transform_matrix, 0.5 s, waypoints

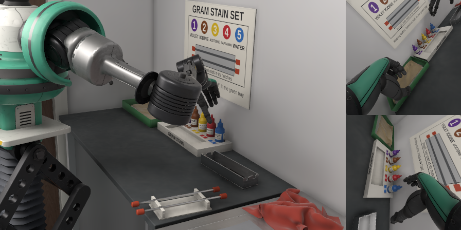R 489 -267 1000, 34 -22 -91, 74 66 12, 96, tips 15 -12 123, 21 104 125, 4 106 126, -12 105 122, -28 103 103. L 517 211 1016, 16 -18 -97, -67 70 -24, 34, tips 15 -23 124, 21 -72 125, 4 -72 125, -13 -72 122, -27 -74 109. Base. Camera -574 -1107 1422, 70 65 -31, 69 -73 1
right matrix: -0.578 0.740 0.345 0.489 0.718 0.662 -0.217 -0.267 -0.389 0.122 -0.913 1.000; gripper: 0.096; thumb: 0.015 -0.012 0.123; index: 0.021 0.104 0.125; middle: 0.004 0.106 0.126; ring: -0.012 0.105 0.122; little: -0.028 0.103 0.103
left matrix: -0.720 -0.675 0.163 0.517 -0.694 0.697 -0.178 0.211 0.006 -0.242 -0.970 1.016; gripper: 0.034; thumb: 0.015 -0.023 0.124; index: 0.021 -0.072 0.125; middle: 0.004 -0.072 0.125; ring: -0.013 -0.072 0.122; little: -0.027 -0.074 0.109
base: 0.000 0.000 0.000

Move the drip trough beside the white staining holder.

right matrix: -0.376 0.897 0.234 0.469 0.888 0.420 -0.185 -0.302 -0.265 0.138 -0.954 0.990; thumb: 0.015 -0.009 0.124; index: 0.021 0.104 0.126; middle: 0.004 0.104 0.126; ring: -0.012 0.103 0.122; little: -0.028 0.102 0.103
